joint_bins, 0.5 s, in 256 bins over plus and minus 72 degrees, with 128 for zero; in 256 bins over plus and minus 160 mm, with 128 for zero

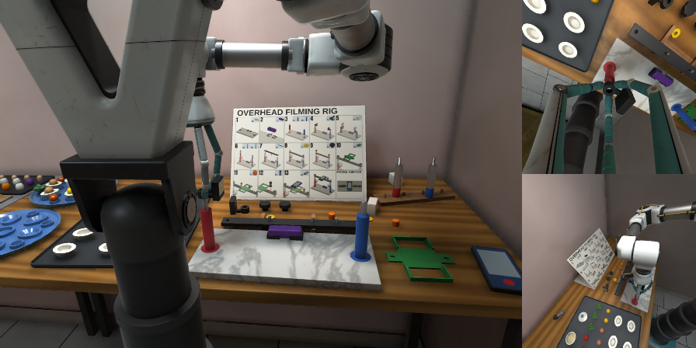R joints 70 24 -88 118 -103 96 4, 280 11 963, -11 -4 -99, -1 -100 5, 21, tips 0 -17 199, 15 8 199, -14 8 199. Torso joints 472. Base. Camera -368 -224 1253, 92 15 -35, 14 -99 -5

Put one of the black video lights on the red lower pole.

126 128 126 127 125 126 127 9 128 126 129 130 130 129 126 129 129 128 128 128 128
